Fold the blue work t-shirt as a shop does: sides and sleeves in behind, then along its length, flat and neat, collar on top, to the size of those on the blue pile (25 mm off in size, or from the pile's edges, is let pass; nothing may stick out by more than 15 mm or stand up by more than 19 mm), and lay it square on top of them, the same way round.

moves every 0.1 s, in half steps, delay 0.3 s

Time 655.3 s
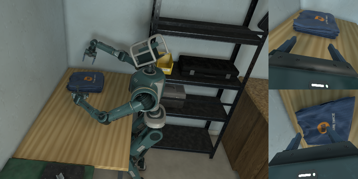C534 R412755738473596500596527502080e497721719 L412779644490536593599507508108e473757542

R526542519500504487500
R524544518500504487496
R524546515499502489500
R525546516501502490500
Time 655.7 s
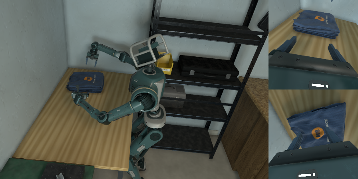C534 R417764743482598500598518499073e498724720 L412779644490536593599507508108e473757542

R521544515501502490500
R520542514501504490496
R515536510499504492500
R512532510499502492500
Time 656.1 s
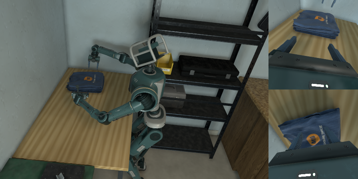C534 R422774746489599500599511498069e499727720 L412779644490536593599507508108e473757542

R509524508
R506516505500500497500
R503508503
R500502500
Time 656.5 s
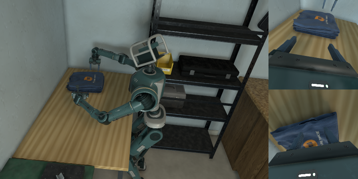C534 R424780748494600500600506496068e497728718 L412779644490536593599507508108e473757542

hold
hold
R500502500
R500504500
R500506500501498498500
